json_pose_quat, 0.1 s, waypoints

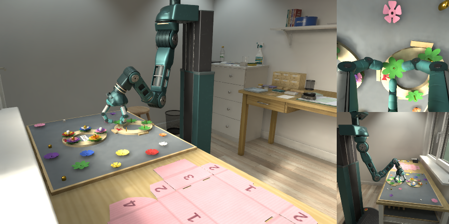R 417 173 41, 1 0 -100, -97 24 -1, 45, tips 0 -33 137, 26 15 137, -25 15 136. Base. Camera 660 1282 416, -40 -87 -28, -91 42 0
{"arm": {"position": [0.417, 0.173, 0.041], "rotation": [0.004, -0.617, 0.787, -0.003], "gripper": 0.045, "thumb": [0.000, -0.033, 0.137], "index": [0.026, 0.015, 0.137], "middle": [-0.025, 0.015, 0.136]}, "base": [0.000, 0.000, 0.000]}

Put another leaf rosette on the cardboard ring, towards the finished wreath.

{"arm": {"position": [0.417, 0.172, 0.035], "rotation": [0.000, -0.617, 0.787, 0.001], "gripper": 0.041, "thumb": [0.000, -0.031, 0.137], "index": [0.024, 0.014, 0.136], "middle": [-0.025, 0.014, 0.136]}}
